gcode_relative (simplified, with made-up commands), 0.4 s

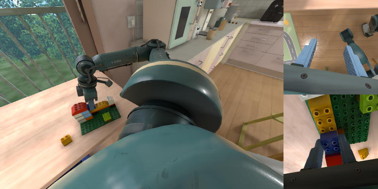R 391 -276 69, 17 19 -97, -76 65 0, 30. L 391 187 221, 1 0 -100, -66 -75 -1, 54. Base. Head -71 45. Camera 54 -76 441, 23 -67 -70, -95 -32 0

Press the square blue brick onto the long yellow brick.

T1 G91 G1 X0.7 Y0.1 Z14.0 A0.1 B-0.1 C0.0 S45.3
